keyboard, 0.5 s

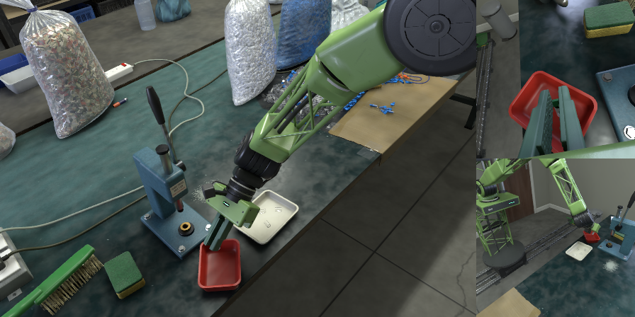R -130 678 487, -53 67 -52, -70 0 72, 10. Base. Camera 753, -6 65 76, 100 10 0

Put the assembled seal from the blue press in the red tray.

> d6 f13 s11 i18 l18 x10
